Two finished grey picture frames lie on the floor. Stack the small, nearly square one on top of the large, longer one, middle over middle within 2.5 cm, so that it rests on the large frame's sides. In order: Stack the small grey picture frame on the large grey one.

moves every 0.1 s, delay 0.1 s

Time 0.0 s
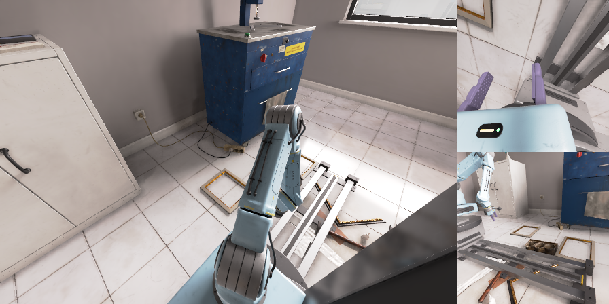C542 R554702363486596524596519479072e542576369

hold
R497503504501501499500
R493508511502504498500
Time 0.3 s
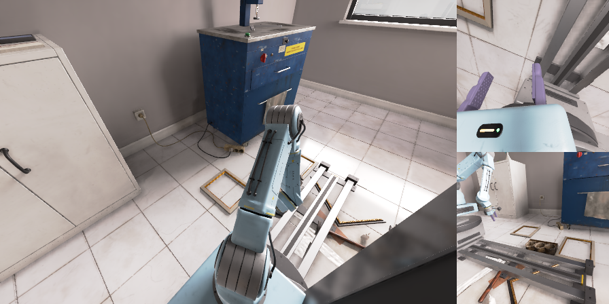C542 R553703364487596525596519479072e541576370

R487513519502506496500
R482517526503508495500
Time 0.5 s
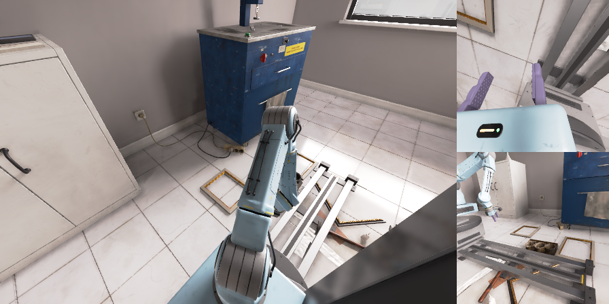C542 R551705368491596527595516474072e537579373

R479521531505510494500
R478524534505511492500
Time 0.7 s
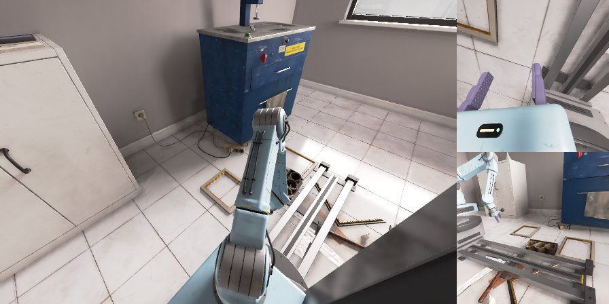C542 R546710374497595531594514468072e529584377

R475526537505512492500
R475526537506512492500e446529515
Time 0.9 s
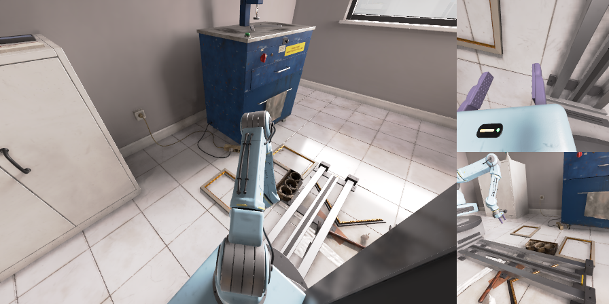C542 R541716383505594534591509460072e517590381

R475526537506512492500e444529511
R475526537506512492500e441530507
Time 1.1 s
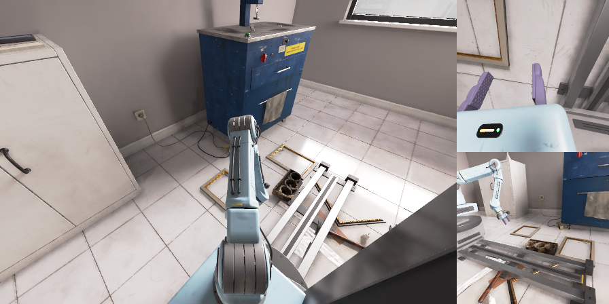C542 R535721391514592537588506452072e506597384

R475525537506512492500e438534501
R475525537506511491500e437536496
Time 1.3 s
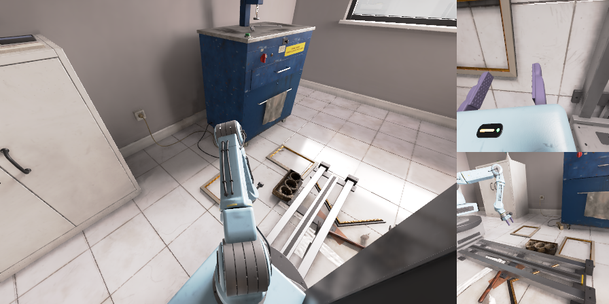C542 R530727399523589540583504445072e493604384

R477523534505511492500
R479521530505510493500
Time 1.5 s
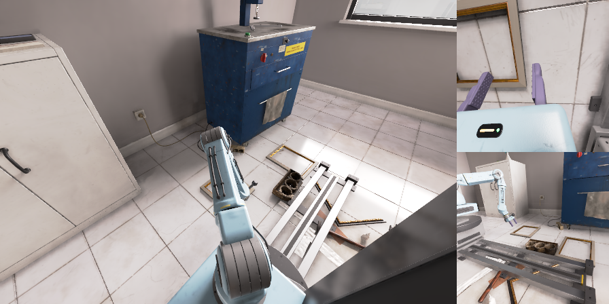C542 R525732407531586541578501438072e480611383

R483517525504508495500
R487513519503506496500
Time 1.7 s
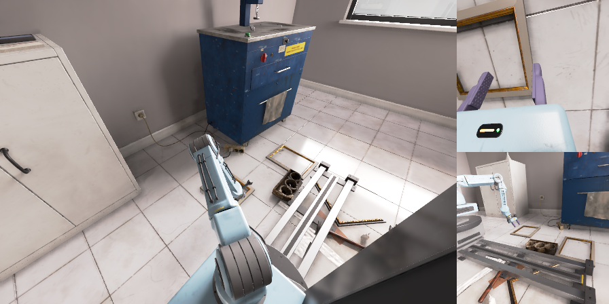C542 R521736412537583541574500433072e471618380

R492507512502503497500
R496503505
